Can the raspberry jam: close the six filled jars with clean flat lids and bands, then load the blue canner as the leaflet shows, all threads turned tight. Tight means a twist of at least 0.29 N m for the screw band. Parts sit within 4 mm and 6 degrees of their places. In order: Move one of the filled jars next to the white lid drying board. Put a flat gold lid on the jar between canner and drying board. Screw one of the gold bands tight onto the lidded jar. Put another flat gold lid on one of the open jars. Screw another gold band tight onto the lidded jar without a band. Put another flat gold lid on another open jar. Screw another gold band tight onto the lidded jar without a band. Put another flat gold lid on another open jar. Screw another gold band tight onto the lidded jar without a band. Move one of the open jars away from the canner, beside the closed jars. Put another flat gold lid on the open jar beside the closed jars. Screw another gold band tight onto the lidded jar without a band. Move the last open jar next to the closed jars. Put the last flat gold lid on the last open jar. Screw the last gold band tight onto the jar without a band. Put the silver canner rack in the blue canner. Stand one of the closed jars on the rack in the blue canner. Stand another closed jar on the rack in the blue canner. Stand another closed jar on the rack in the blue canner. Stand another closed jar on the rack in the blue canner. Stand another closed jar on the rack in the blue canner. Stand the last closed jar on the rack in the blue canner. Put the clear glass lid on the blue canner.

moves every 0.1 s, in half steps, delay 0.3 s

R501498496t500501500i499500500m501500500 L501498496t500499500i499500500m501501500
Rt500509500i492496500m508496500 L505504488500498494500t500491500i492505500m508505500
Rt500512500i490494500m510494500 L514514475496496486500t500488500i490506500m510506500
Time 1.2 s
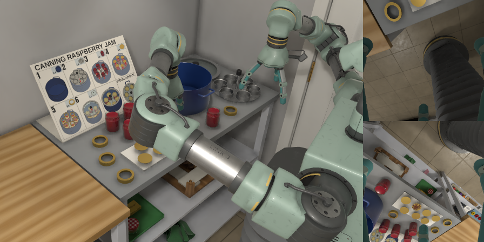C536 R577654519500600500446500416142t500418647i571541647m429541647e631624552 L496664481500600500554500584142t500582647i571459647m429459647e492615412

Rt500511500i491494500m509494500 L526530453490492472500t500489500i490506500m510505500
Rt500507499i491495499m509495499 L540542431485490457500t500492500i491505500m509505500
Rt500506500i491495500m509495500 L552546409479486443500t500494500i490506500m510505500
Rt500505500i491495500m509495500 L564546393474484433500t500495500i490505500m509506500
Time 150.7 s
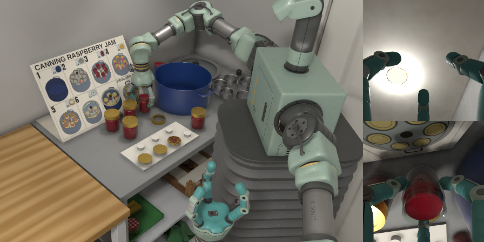C536 R471715586506600500599494515052t500467646i528517646m470518646e526634618 L524632385500400500480500598071t500544646i538478646m462478646e573659345

R485400465500504500500
R473416443501506499500
R463438421501506499500
R456456409500508500500
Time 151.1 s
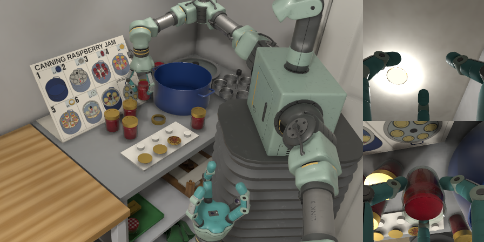C536 R470696584506600499599494514052t500467646i528516646m470518646e528625617 L525632385500400500480500598071t500544646i538478646m462478646e573659345

R454474402500508500500
R452484401500508500500
R452492401500508500500
R452500401499508501500
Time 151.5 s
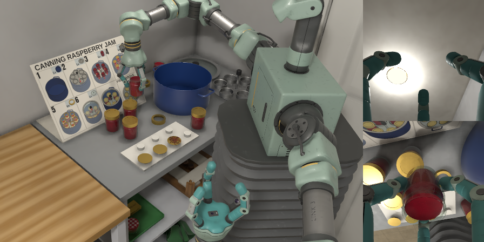C536 R462688568506600500599494509052t500467646i528516646m470518646e517619608 L524632385500400500480500598071t500544646i538478646m462478646e573659345

R452506401499510501500
R454514402499508501500
R454528408499508501500
R457542413499508501500
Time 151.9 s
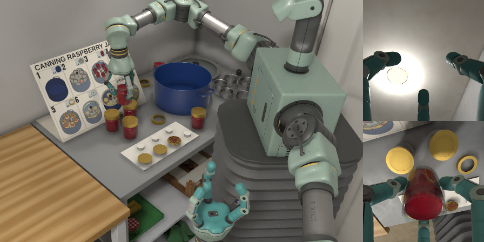C536 R454688552507600499600493505052t500467646i528516646m470518646e507619597 L524632385500400500480500598071t500544646i538478646m462478646e573659345

R467562430
R475578448500506500500
R487588472
R497584489
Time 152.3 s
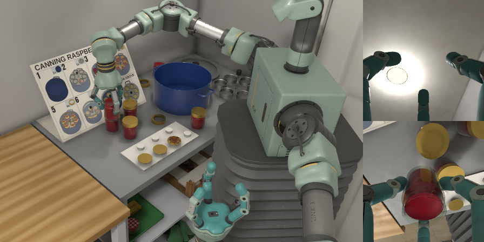C536 R445696534506600499600494499052t500467646i528516646m470518646e495624579 L524632385500400500480500598071t500544646i538478646m462478646e573659345

R503568500
R503546503
R501524501
hold
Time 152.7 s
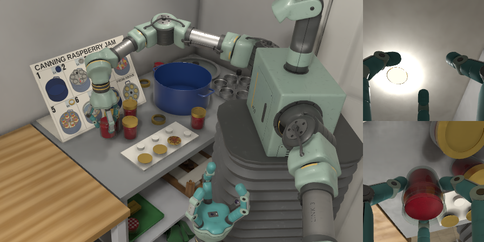C536 R443710530507600499600493497052t500467646i528516646m470518646e492632575 L524632385500400500480500598071t500544646i538478646m462478646e573659345

hold
hold
hold
hold
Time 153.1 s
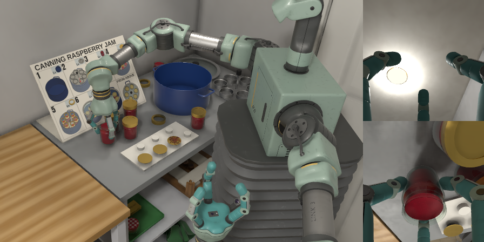C536 R442715530506600499600493497052t500467646i528516646m470518646e491636574 L524632385500400500480500598071t500544646i538478646m462478646e573659345

L503498503
R504494504
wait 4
R501500501
R501506501
R503510500
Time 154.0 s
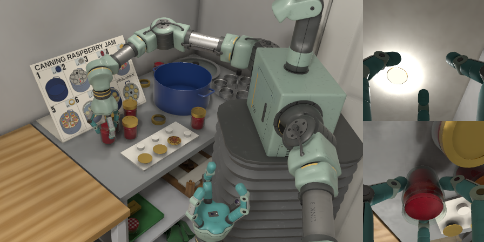C536 R443715530507600499600493497052t500467646i528516646m470518646e491636575 L524632385500400500480500598071t500544646i538478646m462478646e573659345

R503510500
R501508501
R503508503t500511497i486491495m515490495
R503504503t500504499i495497499m505497499
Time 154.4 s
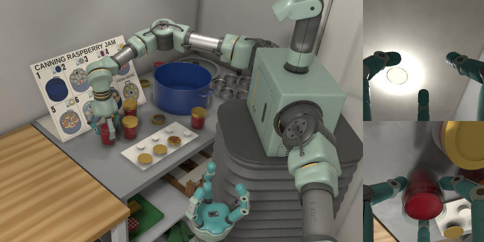C536 R443717530507600499600493497052t500467646i528516646m470518646e491637574 L524632385500400500480500598071t500544646i538478646m462478646e573659345

Rt500499500i501500500m499500500
Rt500498500i502501500m498501500
Rt500497500i502502500m498502500
Rt500496500i503502500m497502500
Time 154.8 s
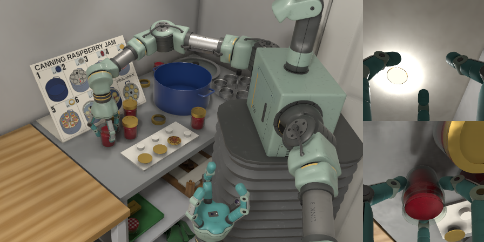C536 R443718530506600499600494497054t500465646i529517647m469518647e491638574 L524632385500400500480500598071t500544646i538478646m462478646e573659345

Rt500491500i509505500m492504500
Rt500492500m493503500
hold
hold
hold
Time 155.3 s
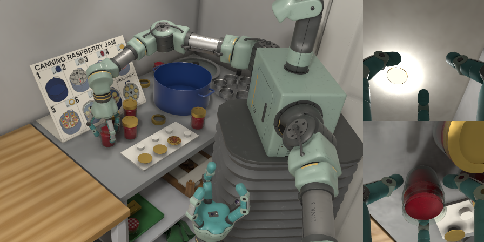C536 R443718530506600499600493497068t500458647i536521647m463522647e491638574 L524632385500400500480500598071t500544646i538478646m462478646e573659345

hold
R501480501
R501460501t500504500i496498500m504498500
R504432501t500505500
R510416501500498503500t500505500i496497500m504497500
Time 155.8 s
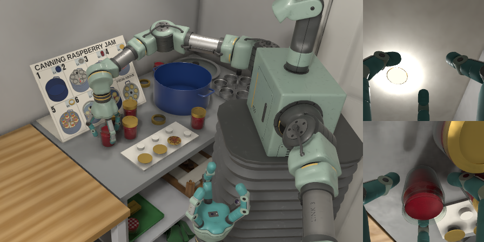C536 R443718530507600499600493497075t500455646i539523647m460523647e491638574 L524632385500400500480500598071t500544646i538478646m462478646e573659345

R527416497500492503500t500501500i499499500m501499500
R548428492500488503500t500505499i494496499m507496499
R581456484500482503500t500502500i498499500m503499500
R608482479500478503500t500505500i493496499m507496499
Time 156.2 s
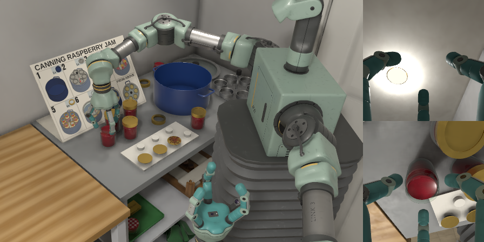C536 R444705530505600499600495499066t500459647i536520647m464520647e493630577 L524632385500400500480500598071t500544646i538478646m462478646e573659345

R628510478500472503500t500500501i501501500m499501500
R633528475500470503500t500499500
R633546475500468503500t500498500e507514517
R628556475499470504500
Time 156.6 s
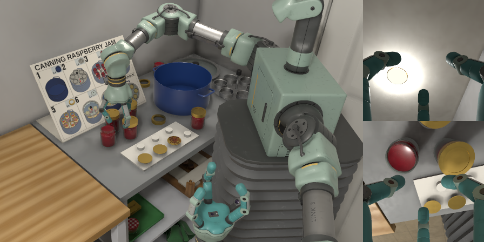C536 R458700527503600500599497510056t500463646i531518646m469518646e496625582 L524632385500400500480500598071t500544646i538478646m462478646e573659345

R611560479499474501500
R591558482499480501500
R562548488
R536536492499494501500
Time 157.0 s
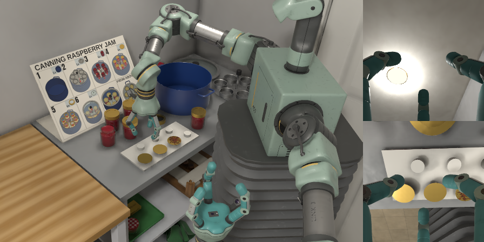C536 R483710521500600500595500530061t500462647i533519646m467519646e498629587 L524632385500400500480500598071t500544646i538478646m462478646e573659345

R515520498
R507508501
hold
hold
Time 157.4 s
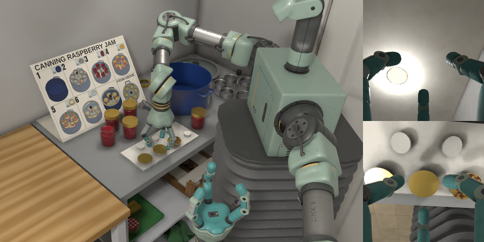C536 R491717519499600500594501535061t500462647i533519646m467519646e497633585 L524632385500400500480500598071t500544646i538478646m462478646e573659345

hold
R503510503
R502522504
R503528503
R501522501
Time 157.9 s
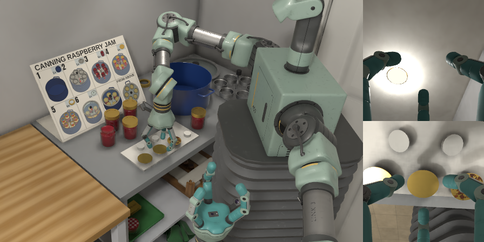C536 R492718519499600500593501536061t500462647i533519646m467519646e496635585 L524632385500400500480500598071t500544646i538478646m462478646e573659345

R501514501
R501508501t500504500i497498500m503498500
Rt500505500m504498500
Rt500505500i496498500m504498500
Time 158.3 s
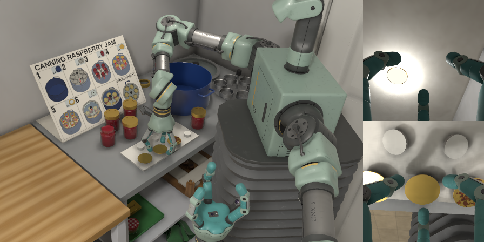C536 R492722519499600500593501536061t500462647i533519646m467519646e496637585 L524632385500400500480500598071t500544646i538478646m462478646e573659345

Rt500505500i496498500m504498500
Rt500505500m503498500
Rt500501500i501500500m499500500
R501496501i499499500m501499500
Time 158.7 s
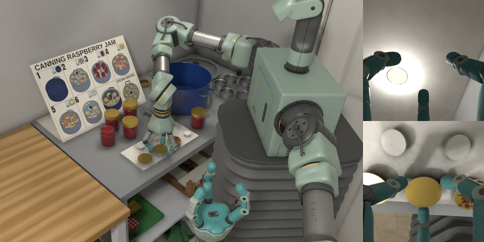C536 R492723519499600500593501536051t500467647i530517646m471517646e496638585 L524632385500400500480500598071t500544646i538478646m462478646e573659345

R500482503500498500500
R496464504t500501500i498499500m503498500
R478442507500492500500
R455428511500484500500t500502499
R424414518500472500500m501499499
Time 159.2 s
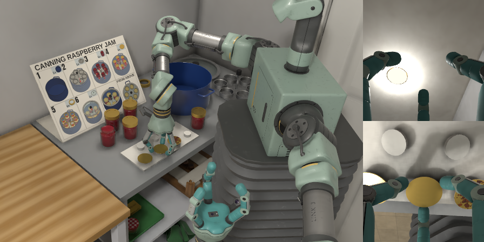C536 R492721519499600500593501536051t500468647i529517646m471517647e496636585 L524632385500400500480500598071t500544646i538478646m462478646e573659345

R401408524499464499500
R381408528499458499500
R374412529500454500500m502499500
R373418531501454501500t500501500
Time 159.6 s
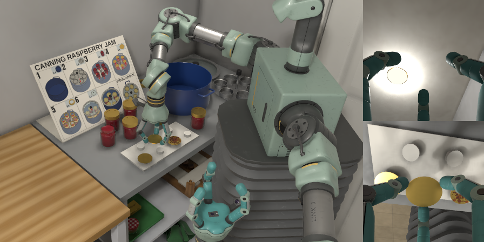C536 R482709522499600500588500547051t500468646i530517647m471517647e498626587 L524632385500400500480500598071t500544646i538478646m462478646e573659345

R375428528501456501500
R391446526500466500500
R415464520500476500500
R444484514500486500500
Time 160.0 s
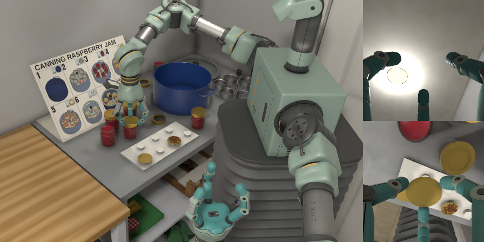C536 R459693527500600500572500569051t500468646i529517647m471517647e498617582 L524632385500400500480500598071t500544646i538478646m462478646e573659345

R467498510501492501500
R486506506
hold
hold
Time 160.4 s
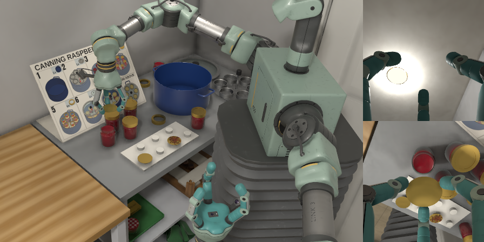C536 R445688530501600500562500578051t500468647i529517647m471517647e496616577 L524632385500400500480500598071t500544646i538478646m462478646e573659345

R503498503
R503498503499500501500i498499499
hold
hold
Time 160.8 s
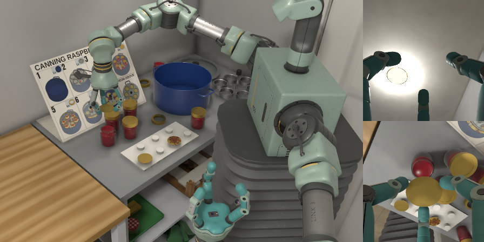C536 R443688530501600500561499579051t500468647i529517647m471517647e495617576 L524632385500400500480500598071t500544646i538478646m462478646e573659345

R501508501m502499499
R501524501
R501546499
R501564499
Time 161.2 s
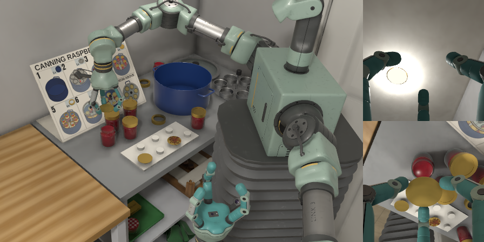C536 R443689530500600500561500579050t500468647i529517646m471517647e495617576 L524632385500400500480500598071t500544646i538478646m462478646e573659345

R501570499
R501566501
R501550501
R503538503
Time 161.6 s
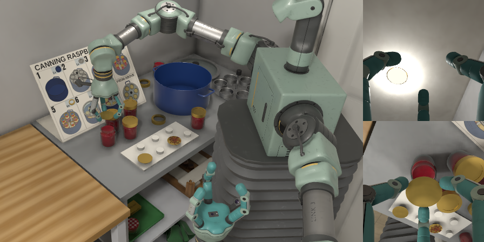C536 R443699530500600500561500579050t500468647i529517646m471517646e493623576 L524632385500400500480500598071t500544646i538478646m462478646e573659345

R501524501
R501516501
R501508501
R501504501i499499500m501499500
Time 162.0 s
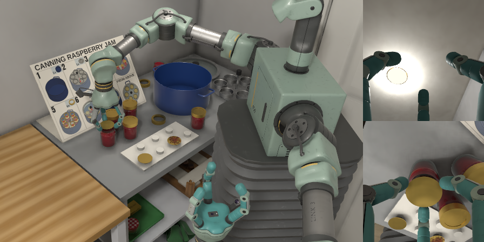C536 R442707530500600500561500579050t500468647i529517646m471517646e493627576 L524632385500400500480500598071t500544646i538478646m462478646e573659345

Rt500501500m501500500
Rt500499500i501500500m499500500
Rt500497500i502501500m498501500
Rt500496500i503502500m497502500
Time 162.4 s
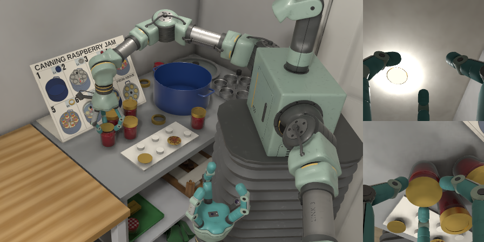C536 R442709530500600500561500579051t500468647i529517646m471517647e492629575 L524632385500400500480500598071t500544646i538478646m462478646e573659345

Rt500495500i503502500m497502500
hold
hold
Rm499500500
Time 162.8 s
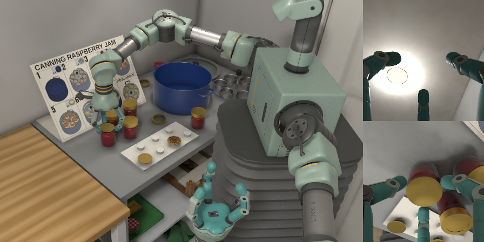C536 R442709530500600500561500579056t500464647i532518646m469519647e492629575 L524632385500400500480500598071t500544646i538478646m462478646e573659345

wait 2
R503486503t500497500i503502500m497502500
R506474505500498500500
R518466516500494500500t500497500
R537466533500488500500
R566474562500478500500m499500500
